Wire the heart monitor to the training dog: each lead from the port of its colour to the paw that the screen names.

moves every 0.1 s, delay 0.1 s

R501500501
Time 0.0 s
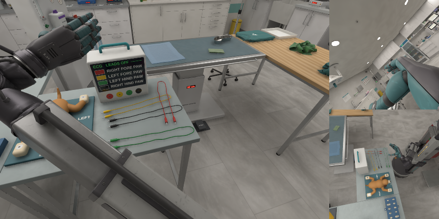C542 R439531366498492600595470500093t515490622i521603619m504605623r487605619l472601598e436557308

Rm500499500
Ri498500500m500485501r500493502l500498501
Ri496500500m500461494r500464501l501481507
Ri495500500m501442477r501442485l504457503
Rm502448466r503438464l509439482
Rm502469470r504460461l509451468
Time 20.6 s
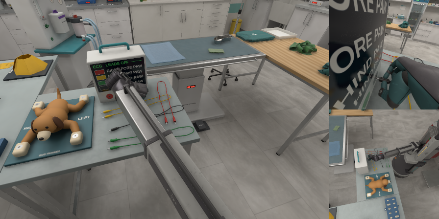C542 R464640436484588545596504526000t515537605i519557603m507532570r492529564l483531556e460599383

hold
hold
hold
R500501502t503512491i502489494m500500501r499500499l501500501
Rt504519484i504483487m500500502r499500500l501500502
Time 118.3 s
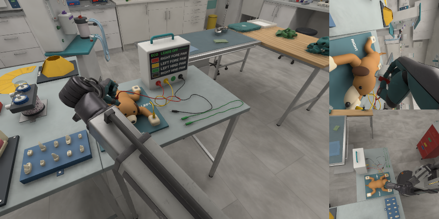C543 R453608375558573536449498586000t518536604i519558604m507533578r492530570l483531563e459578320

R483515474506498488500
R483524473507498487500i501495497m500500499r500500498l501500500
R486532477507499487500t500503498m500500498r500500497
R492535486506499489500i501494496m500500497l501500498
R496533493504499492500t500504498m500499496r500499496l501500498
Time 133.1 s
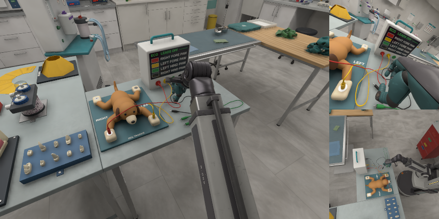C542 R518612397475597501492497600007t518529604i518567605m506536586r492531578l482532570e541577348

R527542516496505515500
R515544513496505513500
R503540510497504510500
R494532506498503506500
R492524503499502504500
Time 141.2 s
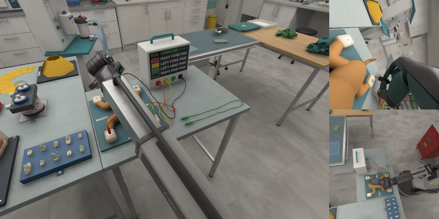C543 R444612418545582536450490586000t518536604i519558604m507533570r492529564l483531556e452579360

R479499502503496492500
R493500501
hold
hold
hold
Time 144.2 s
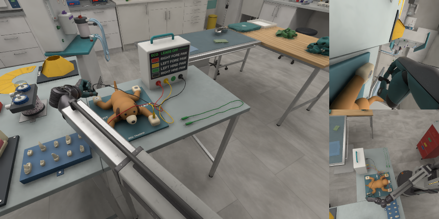C543 R410630420565547560431503573000t518536604i519558604m507533570r492529564l483531556e418604356

R501504501500501500500
R500504501
R500504501
R501504500
R501503501
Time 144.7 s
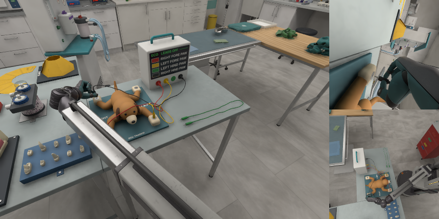C543 R410632420566547559432503573000t518536604i519557604m507532570r492529564l483531557e417607356

R501502501
R501502501
hold
R501501501
R501502501
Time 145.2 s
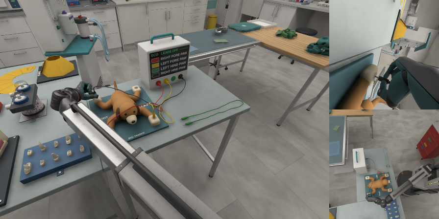C543 R410634420566547559432503573000t518536604i519557604m507532570r492529564l483531557e417607357

R501502501
R501502500
R501502500
R501503501
R501500501
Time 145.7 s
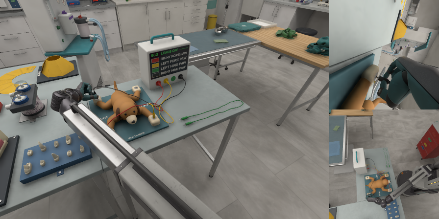C543 R410634420566547559432503573000t518537604i519557604m507532570r492529564l483531557e417608356

hold
hold
R501499501
hold
hold
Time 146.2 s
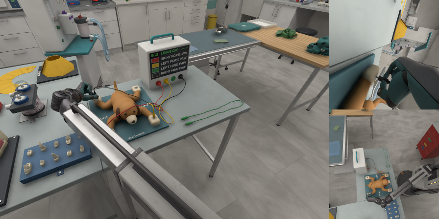C543 R410635420566547559432503573000t518536604i519557604m507532570r492529564l483531557e417608356

hold
R501500501t501515491i503485490m500500501l501500502
Rt503522484i505479482m500500502
R501501501t504525481i506477479m500500501
R501502501t504526480m500500499l501500501
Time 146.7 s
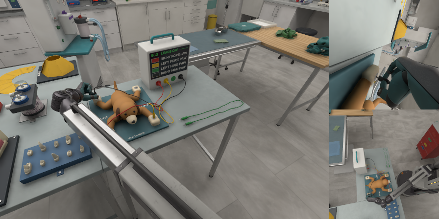C543 R410635420566547559432503573000t518536605i520555603m507532572r492529565l483531557e417608357

R500503501t504526479
R500504501
R501506500l501500500
R501508500
R500511501
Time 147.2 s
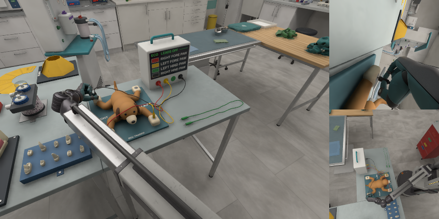C543 R410636420566547559432503573000t517537605i519556603m507532570r492529564l483531557e417610357

R500512501
R501512501
R501512501
hold
R501505502
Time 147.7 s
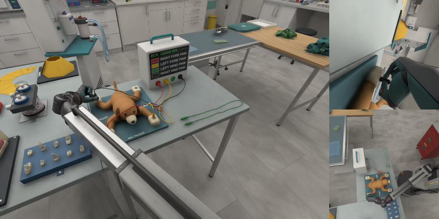C543 R410638421565547559432502573000t515538604i519556603m507532570r492529564l483531557e416612357

R501501502
R501500502
hold
hold
R501500501
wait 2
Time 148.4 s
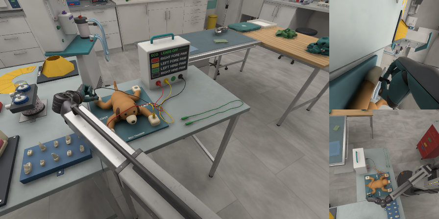C543 R410637420566547559432503573000t516537605i519556603m507532570r492529564l483531557e417611357

hold
Rt503517489i504485489l500500501
Rt500503498i500497498r500500499l500500501
R501500501t500499500i500501500r501500500l501500500
Rr500500499l501500500
Rt500499499i500501500r499500500
Rt501499499r499500500
Rt500496500i499503501
Rt501492499i499509502m500502505r500500504l499501504
Rt501490501i498511502m499502507r500499506l499500505
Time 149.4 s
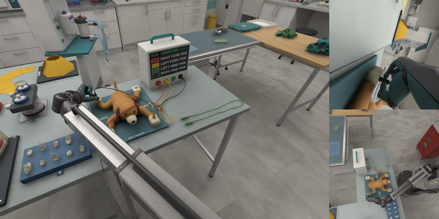C543 R410637420566547559432503573000t516533605i519560604m507532570r492529565l483531557e417610356

Rt501496499i499506501m499502512r499501509l499500509
Rt501501500i500501500m499502511r499502508l500501507
Rm500501507r499503507l500502507
R500500499m500501504l500501506
R496501496m500501503
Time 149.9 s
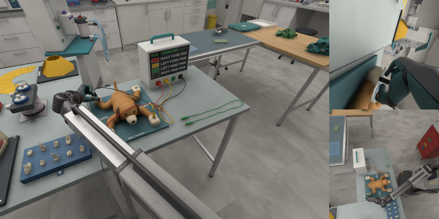C543 R410637420566547559432503573008t517528605i518567605m507535584r491531577l482532567e417610356

R492500493l500500502
R489499491
R488498490
R487498489
R489498490
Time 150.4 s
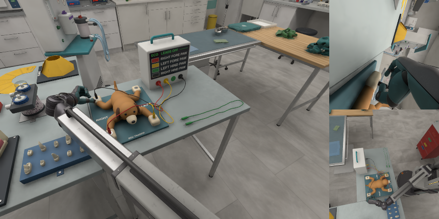C543 R405637416566547559432503573007t517529605i518567605m506536587r491532578l482532570e413610353

R495499495
R499499499
hold
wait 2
R498493498501499501500
R494485495501498502500
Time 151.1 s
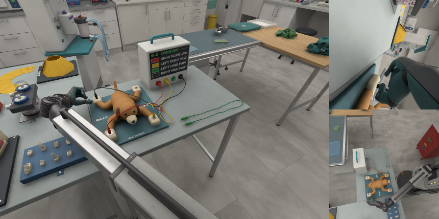C543 R402636413566547559432503573007t517529605i518567605m506536587r491532578l482532570e410610351

R491475491501498503500
R493468492499499505500
R507464502497501508500
R524465514494503509500
R539473520492505509500
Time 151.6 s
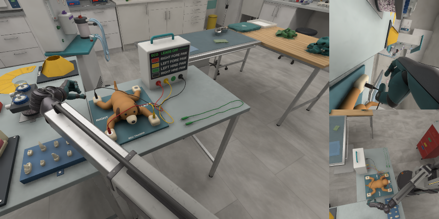C543 R402622412560554559431498573007t517529605i518567605m506536587r491532578l482532570e414593351

R547483521491506509500
R553491517490506509500
R555495511489506509500
R557498505488505509500
R556500501488504510500
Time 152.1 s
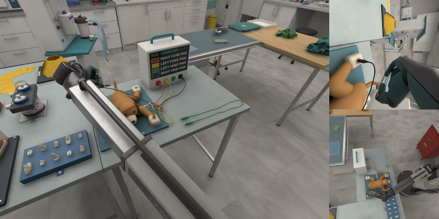C543 R427616419555573541439501580007t517529605i518567605m506536587r491532578l482532570e439581362

R557501499488504511500
R557502497488504511500
R557503496488503511500
R556503495488503512500
R557503494489503513500
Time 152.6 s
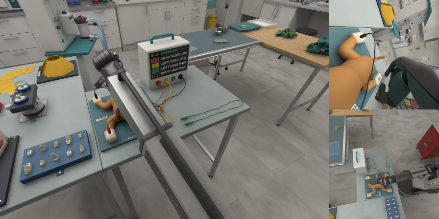C543 R456617416540589521443506582007t517529605i518567605m506536587r491532578l482532570e472576366

R556504493489503513500
R556505492490503513500
R556505491490503513500
R556506489491503513500
R555507488491503513500
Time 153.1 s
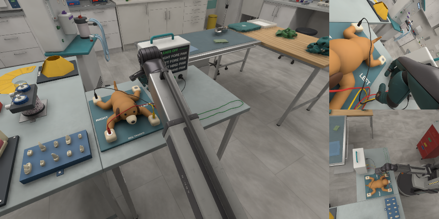C542 R488612413517599501446508584007t517529605i518567605m506536587r491532578l482532570e510569370

R555508486492503514500
R555509485493503514500
R554510482494503513500
R552511480494504513500
R550513478495504513500
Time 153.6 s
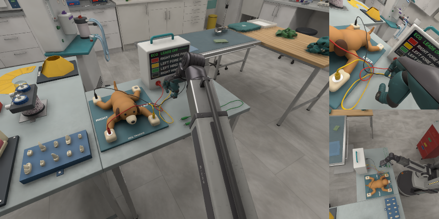C542 R513616405494599490448506585007t517529605i518567605m506536587r491532578l482532570e536574366

R549515476496505513500
R548517474496505513500
R544521474495505512500
R531527477494503511500
R517533480493502510500
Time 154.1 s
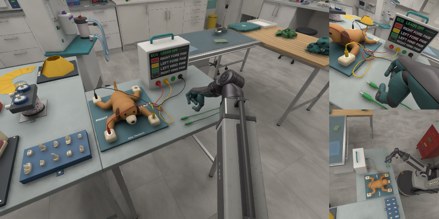C542 R539626390466593483456500590007t517529605i518567605m506536587r491532578l482532570e568589351

R504531487493500508500
R496524494494498505500
R495513499
R498504500
hold
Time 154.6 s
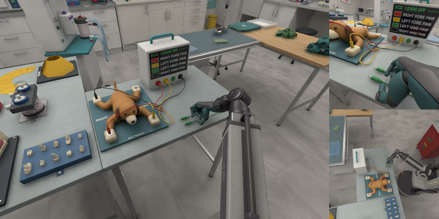C542 R539637385457587475455503589007t517529605i518567605m506536587r491532578l482532570e571599350

hold
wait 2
R500501501
R499501501
hold
hold
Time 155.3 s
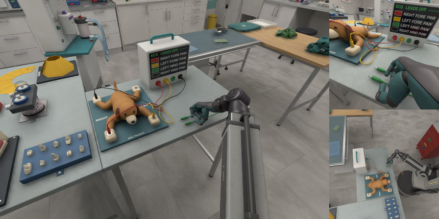C542 R539638385457587475455504589007t517529605i518567605m506536587r491532578l482532570e570599350

hold
R496503501500500501500
R490507501501500502500
R487508500502501502500
R488506498502501501500
R491506497
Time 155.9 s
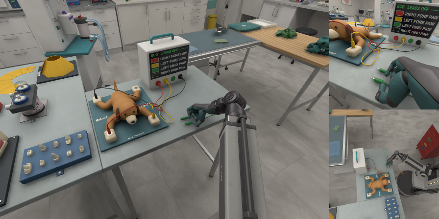C542 R534640385455586477456501590007t517529605i518567605m506536587r491532578l482532570e567602349

R494507498
R497507499
R499507500
R500505501
R500504501
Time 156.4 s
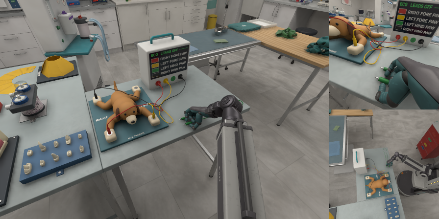C542 R532644384455587477456501590007t517529605i518567605m506536587r491532578l482532570e565605348

hold
Rt500500499
hold
hold
hold
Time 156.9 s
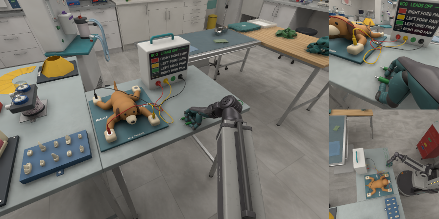C542 R532644384455587478456500590007t517529604i518567605m506536587r491532578l482532570e565605348

hold
Rt500503500i500497500
Rt500505501i500496500
Ri500496500
Rt500503500i500496500
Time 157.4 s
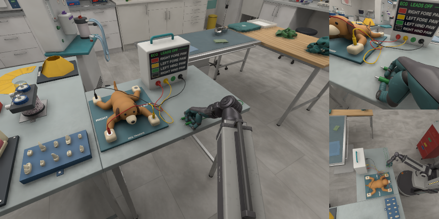C542 R532644384455587477456500590001t518533604i518563605m506536587r491532578l482532570e565605348

R501503501i501495499
R501504501t500501500i501495499
R500505501t499502500i500495499
Rt499500500i500499500
R500505501t499504499i501495498m500499498r500499497l501500499
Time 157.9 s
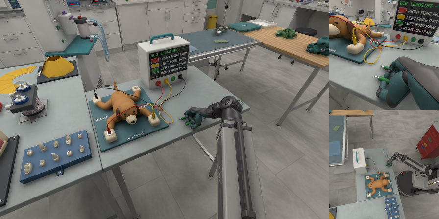C542 R532644384455587477456500590000t519535603i519558604m506536586r491532578l482532570e565605348

Rt500509496i502492495m500498496r500499496l501499496
R500505501t500509496i502491495m500498496r500499496l502499496
R500505501t499509496m500498496r500499496l502499496
R500505501i501491495m500498496r500499496l502500496
R500506501m500499496r500499496l501499496
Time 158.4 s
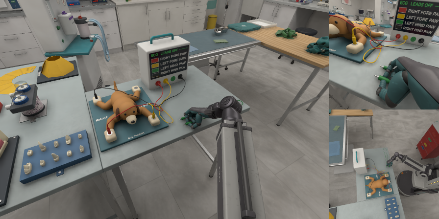C542 R532645384455587477456501590000t520536603i521558603m507534582r491530574l483531565e565605348

Rm500499496r500499496l501499496
Rm500499496r500499496l500499496
Rm500499496r500499496
Rm500499496r500499496
Rm500500496r500500496l500501499
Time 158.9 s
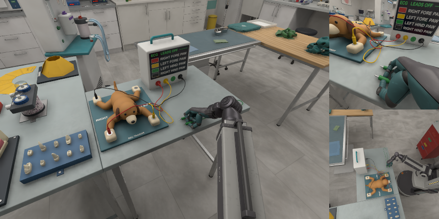C542 R533645384455587477456501590000t520537603i521558603m507532575r492529569l483530559e565606349

Rr500500496
hold
R499503501m500501498r500500496l500501499
R499498501
R499490501
